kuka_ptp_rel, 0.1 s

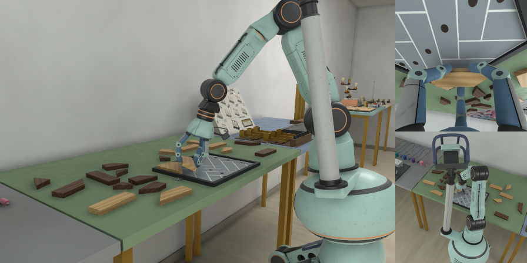R joints -43 9 124 -17 23 -49, 311 303 847, 20 20 -96, -27 95 14, 46, tips 0 -29 145, 24 11 145, -33 19 147. Torso joints 147. Base. Camera -335 1126 1130, 59 -79 -17, -80 -61 2

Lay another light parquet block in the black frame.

PTP_REL {A1 -0.13, A2 -0.08, A3 0.08, A4 -0.15, A5 0.01, A6 0.25}
GRIP(31.2)
